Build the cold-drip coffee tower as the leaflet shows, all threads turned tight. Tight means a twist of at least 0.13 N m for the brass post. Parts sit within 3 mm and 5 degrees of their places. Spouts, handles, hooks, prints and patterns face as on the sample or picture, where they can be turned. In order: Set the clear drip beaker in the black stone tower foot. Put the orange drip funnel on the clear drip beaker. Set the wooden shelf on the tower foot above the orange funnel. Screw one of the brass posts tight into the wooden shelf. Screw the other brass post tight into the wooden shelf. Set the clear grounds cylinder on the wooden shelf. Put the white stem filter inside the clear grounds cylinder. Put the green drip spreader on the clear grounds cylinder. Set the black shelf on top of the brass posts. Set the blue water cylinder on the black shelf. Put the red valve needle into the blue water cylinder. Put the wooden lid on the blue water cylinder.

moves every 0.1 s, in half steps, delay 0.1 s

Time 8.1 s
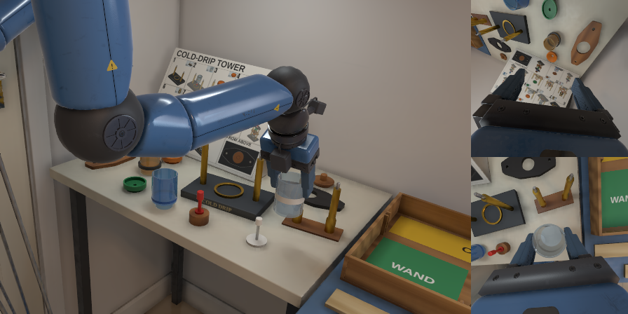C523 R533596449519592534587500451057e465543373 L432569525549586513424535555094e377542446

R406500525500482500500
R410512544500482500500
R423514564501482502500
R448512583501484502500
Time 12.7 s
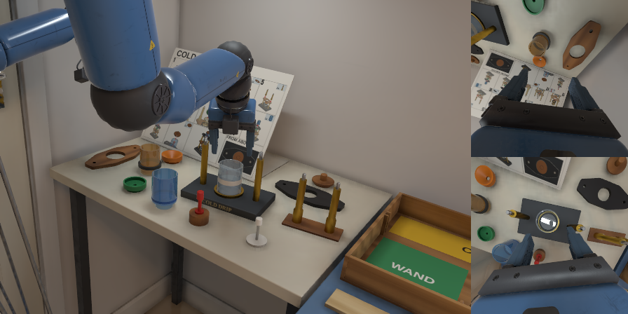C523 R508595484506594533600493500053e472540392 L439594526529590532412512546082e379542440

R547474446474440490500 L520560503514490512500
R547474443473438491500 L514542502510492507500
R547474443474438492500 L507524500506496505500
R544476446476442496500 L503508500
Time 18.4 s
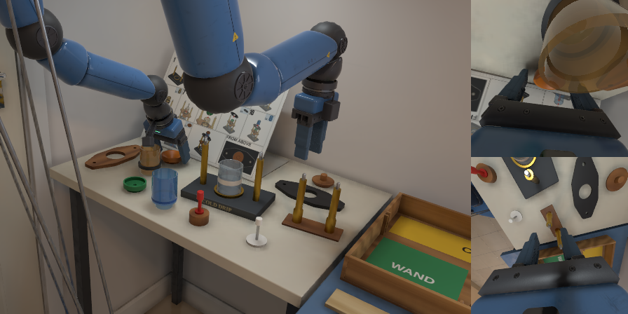C523 R546590472500600500566500576044e498537408 L467630543518591538410500544082e410538468

L499500498
L499500498500498500460
L500500500500498500460
L500500500500500500460
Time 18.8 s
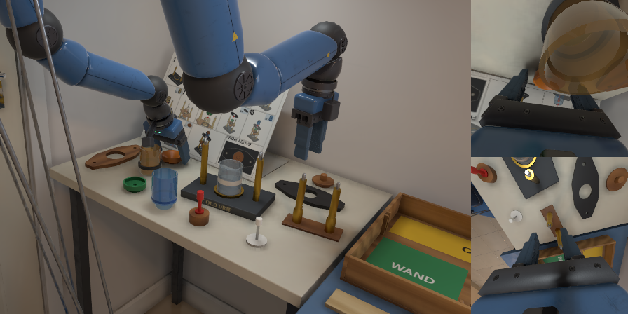C523 R546590472500600500566500576044e498537408 L467630543518591538410500543082e410538468

L500500500500500500460
L500498500500500500460
L500498500500500500490
L500500500500500500490
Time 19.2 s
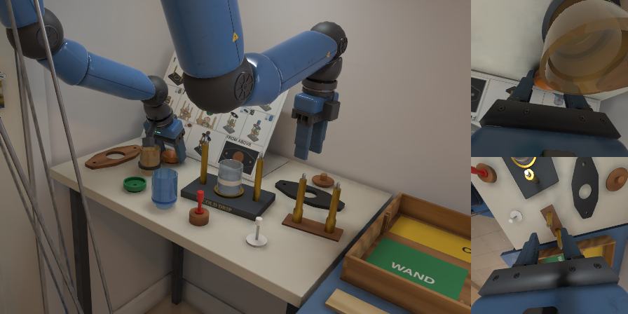C523 R546590472500600500566500576044e498537408 L467630543518591538410500543057e410538468

L500500500500500500490
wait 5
L500490500
L500478500
L505464496
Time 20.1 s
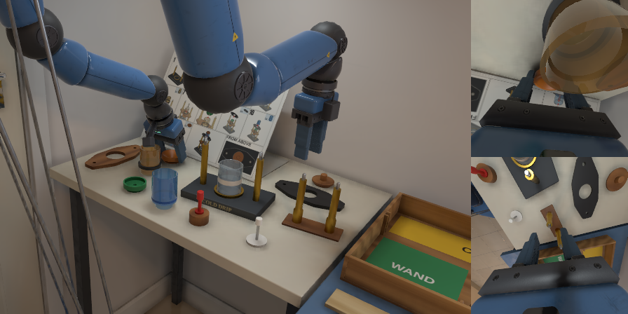C523 R546590472500600500566500576044e498537408 L467628543518591538410500543057e409538467

L515454493500502500500
L540456485
L563462476500504500500
L581462470500506500500
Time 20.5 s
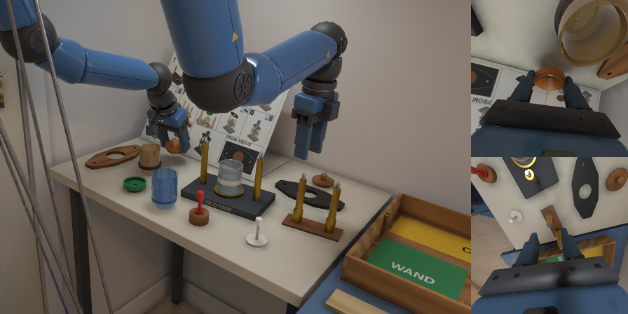C523 R546590472500600500566500576044e498537408 L473620541518591538410500544057e410538465

L589460463
L588458456499504498500
L580458447499506498500
L569456433500506500500
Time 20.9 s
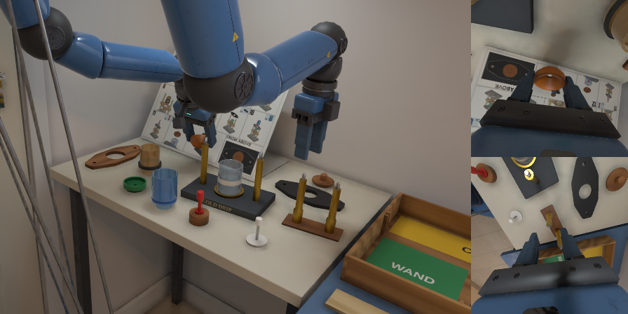C523 R546590472500600500566500576044e498537408 L492611532520591537412500547057e418536464

L559454423500506500500
L544454415500506500500
L531458412500506500500
L525468417499506498500
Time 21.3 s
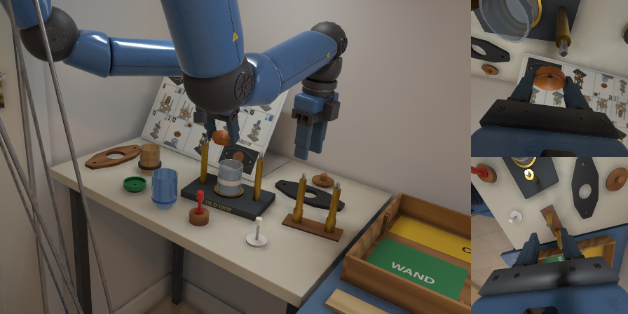C523 R546590472500600500566500576044e498537408 L503601515521591537414500551057e419537457

L521480428
L514506447498504501500
L509530467
L506534485500502500500
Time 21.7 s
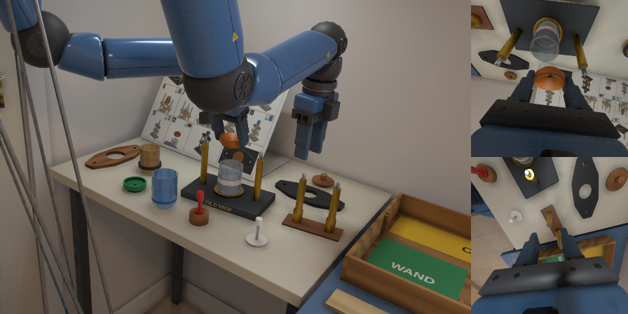C523 R546590472500600500566500576044e498537408 L507598501522591535416500554057e419538454

L502526496
hold
hold
L498500501
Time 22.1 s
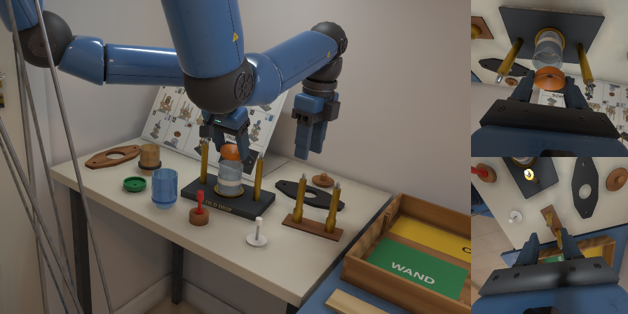C523 R546590472500600500566500576044e498537408 L508604500523591535416500554057e419538454

hold
hold
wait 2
L501500492
L500502484
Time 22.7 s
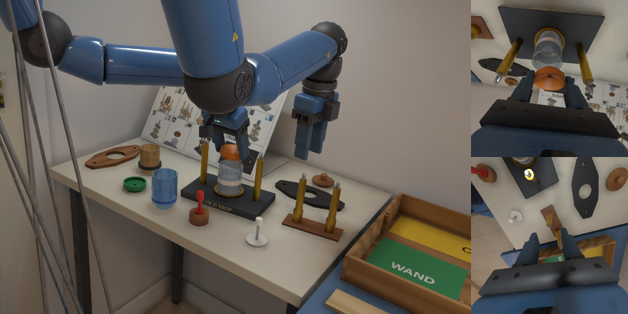C523 R546590472500600500566500576044e498537408 L508604500523591535416500554057e419538454

L499504480
L499506480
L499506486
L498506491
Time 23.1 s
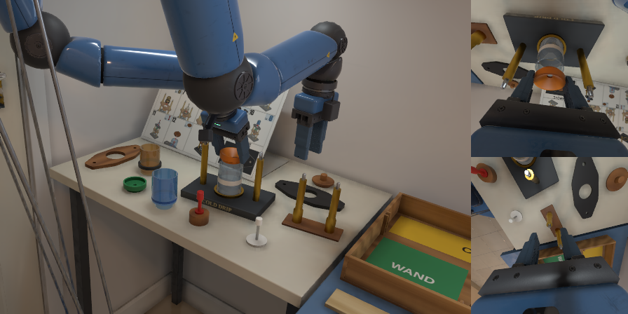C523 R546590472500600500566500576044e498537408 L508605496523591535416500554057e419538453

L499510496
L500512497
L502512499
L500512500
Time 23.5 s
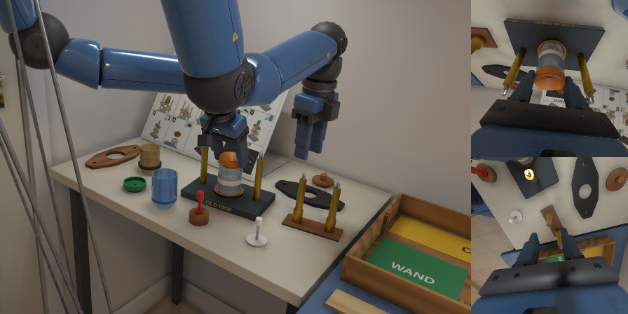C523 R546590472500600500566500576044e498537408 L507608495523591535416500554057e419538452

L500508500
hold
hold
L500500500500500500512
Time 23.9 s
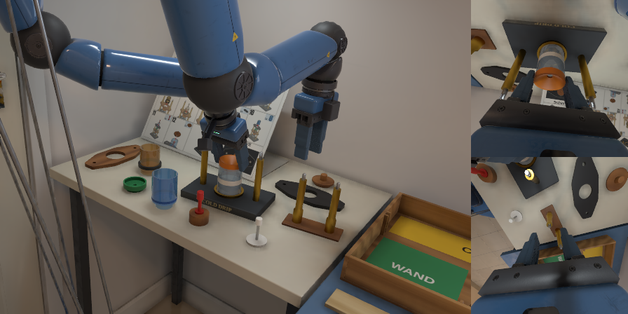C523 R546590472500600500566500576044e498537408 L507609495523591535416500554057e419538452

hold
hold
hold
hold
L500500500
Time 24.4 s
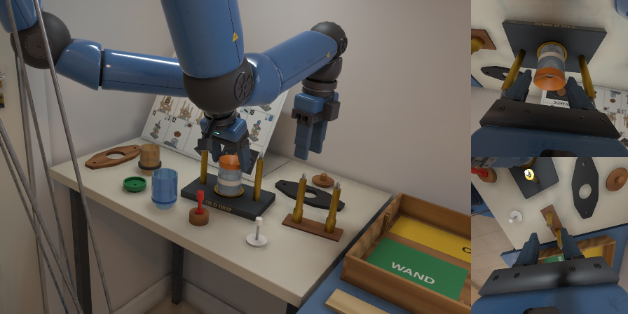C523 R546590472500600500566500576044e498537408 L507609495523591535416500554069e419538452

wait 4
L496490495
L494478492
L489460483
L484444477
